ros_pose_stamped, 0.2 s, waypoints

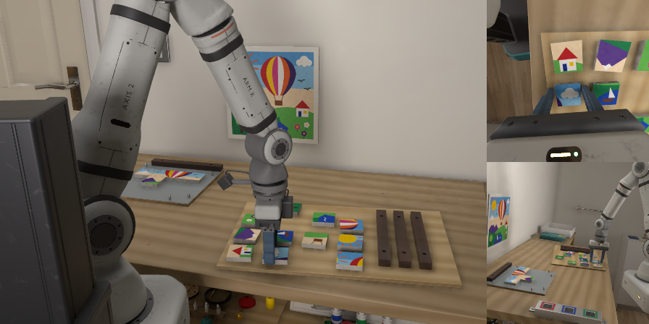R 273 -273 28, 0 0 -100, 100 -6 0, 55. Base. Camera -669 -313 561, 94 9 -34, 8 -100 -4
pose: {position: {x: 0.2727, y: -0.2727, z: 0.0280}, orientation: {x: -0.728, y: -0.686, z: -0.001, w: 0.000}}
gripper: {position: 0.0550}
base: {forward: 0.0000, left: 0.0000, turn_left: 0.000}

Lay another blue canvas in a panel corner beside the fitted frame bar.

pose: {position: {x: 0.2730, y: -0.2728, z: 0.0261}, orientation: {x: -0.729, y: -0.684, z: -0.001, w: 0.001}}
gripper: {position: 0.0430}
base: {forward: -0.0003, left: 0.0001, turn_left: -0.001}
